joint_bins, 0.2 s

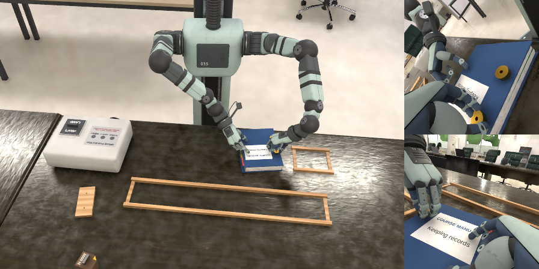R joints 111 3 51 102 15 29 11, 492 142 44, -3 65 -76, 100 7 2, 33, tips 17 9 105, 14 73 106, 5 37 61, -8 34 54. L joints 121 30 9 73 -21 -65 -103, 523 266 52, 1 0 -100, 22 98 0, 16, tips 13 -25 104, 20 -53 105, 5 -54 105, -8 -34 49. Torso joints 593. Base. Camera 1559 -21 1170, -71 -1 -71, -2 100 0

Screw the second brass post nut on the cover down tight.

128 128 128 128 128 128 128 121 128 128 128 128 128 128 128 128 128 128 128 128 105 108 130 86 104 73 90 3 128 128 128 128 128 128 128 128 128 128 127 127 128 128 128 128
